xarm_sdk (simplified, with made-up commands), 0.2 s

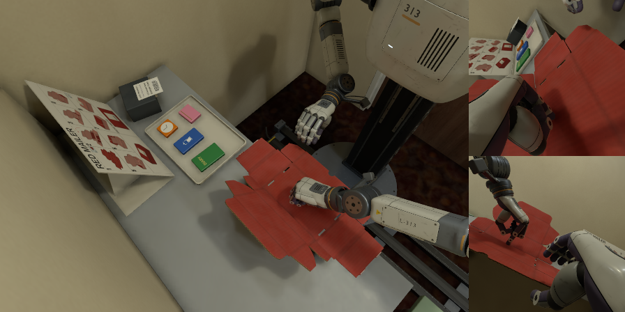R 279 -113 851, 75 24 -61, 63 0 77, 58, tips 15 10 124, 21 83 125, 4 83 125, -12 84 122, -28 86 109. L 454 -1 841, 25 -12 -96, -5 99 -14, 0, tips 21 -44 81, 18 -47 124, 6 -43 75, -10 -40 67, -22 -39 60. Base. Camera 760 143 1725, -27 -39 -88, -74 67 -8
right.set_servo_cartesian([279.4, -113.4, 850.9, 128.4, -8.8, 100.9])
right.set_gripper_position(512)
right.move_thumb(14.7, 10.2, 124.4)
right.move_index(21.0, 83.1, 125.5)
right.move_middle(4.1, 82.9, 125.0)
right.move_ring(-12.3, 83.8, 121.6)
right.move_little(-27.9, 86.0, 109.4)
left.set_servo_cartesian([453.8, -0.9, 841.2, -171.7, 14.1, -175.2])
left.set_gripper_position(0)
left.move_thumb(21.3, -43.7, 80.6)
left.move_index(17.7, -46.8, 124.2)
left.move_middle(5.8, -43.3, 74.6)
left.move_ring(-10.3, -39.8, 66.6)
left.move_little(-22.5, -38.6, 59.8)
base.move(0.0, 0.0, 0.0)

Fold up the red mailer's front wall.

right.set_servo_cartesian([273.6, -102.7, 848.5, 124.7, -6.2, 100.9])
right.move_thumb(14.8, 10.7, 124.4)
right.move_index(21.1, 83.3, 125.5)
right.move_middle(4.1, 83.1, 124.7)
right.move_ring(-12.3, 83.7, 121.6)
left.set_servo_cartesian([453.0, -1.4, 825.2, -172.1, 13.8, -175.2])
left.move_thumb(21.3, -43.9, 80.7)
left.move_index(17.6, -47.7, 124.8)
left.move_ring(-10.3, -39.8, 66.5)
left.move_little(-22.5, -38.6, 59.7)
base.move(0.0, 0.2, 0.0)
